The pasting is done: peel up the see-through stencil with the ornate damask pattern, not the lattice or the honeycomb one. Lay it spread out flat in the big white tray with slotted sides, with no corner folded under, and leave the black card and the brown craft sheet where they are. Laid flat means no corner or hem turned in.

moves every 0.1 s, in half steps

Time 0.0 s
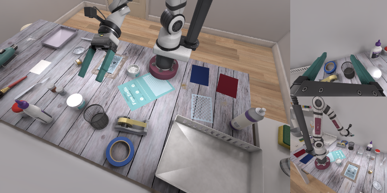C559 R458579315466539414419534548080

hold
R496504504501504499500
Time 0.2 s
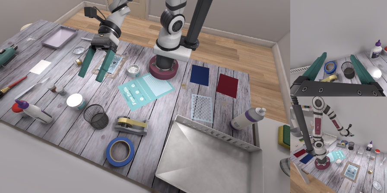C559 R458579315466539414419534548080

R489512511503508494500
R480522522507514490500
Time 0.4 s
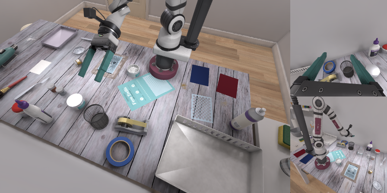C559 R456581317463541416422535551080

R474530534511520486500
R470536541513524482500
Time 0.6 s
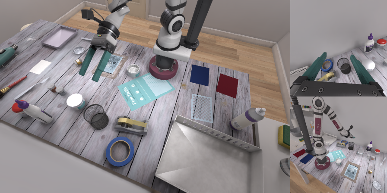C559 R453584320460547421428537559080

R468540548514526480500
R470540552514528480500
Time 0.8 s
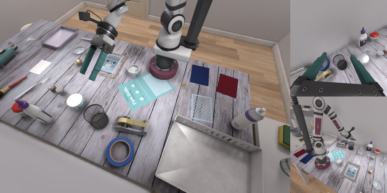C559 R450589326456554428438539567080

R473540555514530483500
R473540558514530483500
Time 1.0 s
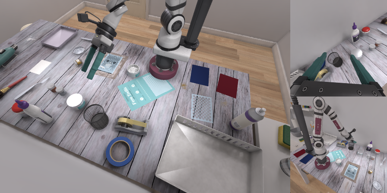C559 R447593332452560436448539576080

R477538559514532483500
R481536561514532483500
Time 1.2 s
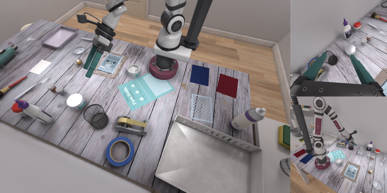C559 R444597338449566445460539583080

R484534564514532483500
R487534566514532483500
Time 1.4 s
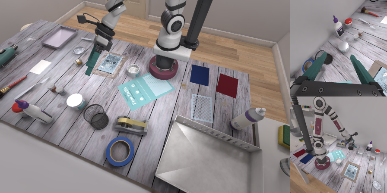C559 R443601345448572454472537589080

R490532566514532483500
R492532566514532486500
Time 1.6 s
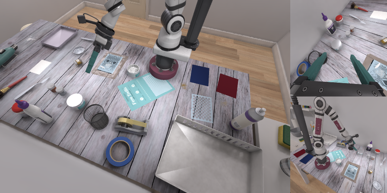C559 R441604352448577463485534593080

R495530566514532486500
R498528569514532486500
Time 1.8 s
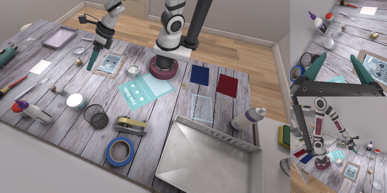C559 R441608360448581473498530595080

R499526571514532486500
R505526571516532487500
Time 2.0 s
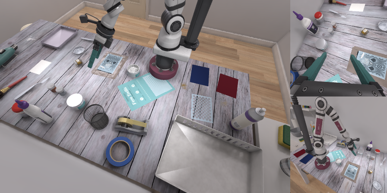C559 R441611367449585483510525596080

R508524571516532487500
R508524571514534489500
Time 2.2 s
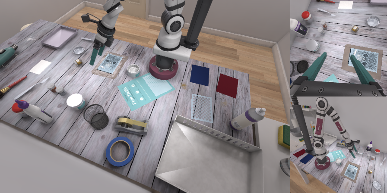C559 R442613375452587494523519595080

R509522569516534490500
R511522571517534492500
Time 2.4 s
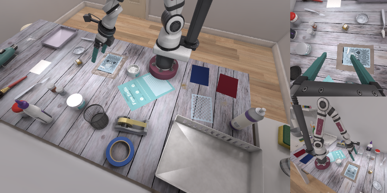C559 R443616382455589504535513593080

R512522572517534494500
R512524572517532497500
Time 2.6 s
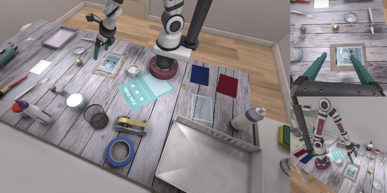C559 R444618390458589515547507588080

R512524572517532497500
R511532568518532499500
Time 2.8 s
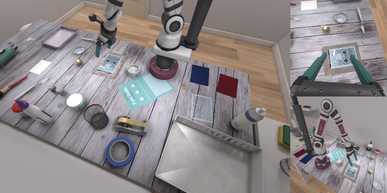C559 R445621398461589525557502582080

R509540561516528502500
R507546541510520504500
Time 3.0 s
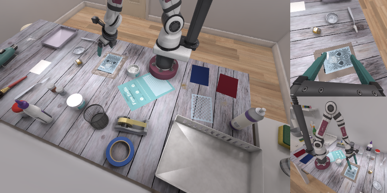C559 R446626404463587533564499577080

R504552518504512504500
R504546501500506503500
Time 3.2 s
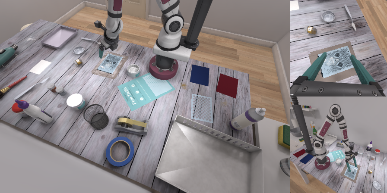C559 R446631405463586535567499574080

R506534494497502500500
R504520493
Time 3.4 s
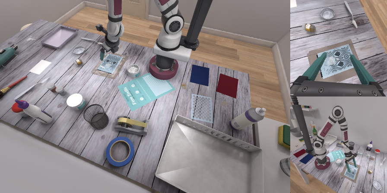C559 R447634405463586534567499574080

R501510496497498500500
R501502499
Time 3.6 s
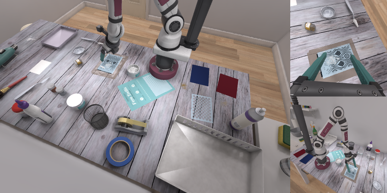C559 R447635404463587533567500574080

hold
hold
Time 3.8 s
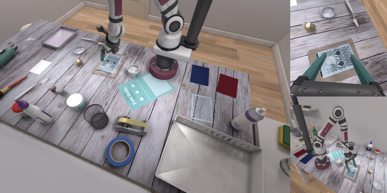C559 R447635404463587533567500574080

R501510501
R503524503
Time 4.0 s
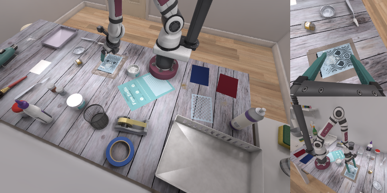C559 R447637405463587533567500574080

R506532503
R504534501
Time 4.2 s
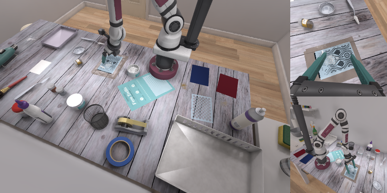C559 R448640405463587533567500574080

R501530501
R501524501
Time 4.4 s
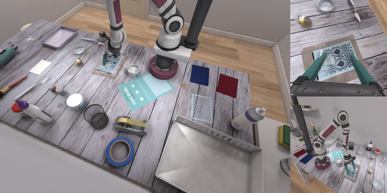C559 R448643405463587533567500574080

R500518500
R501516499
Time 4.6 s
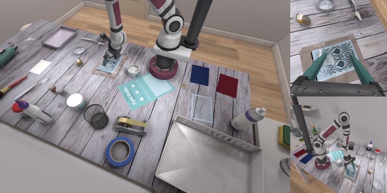C559 R448645405463586534567500574080

R501512499
hold
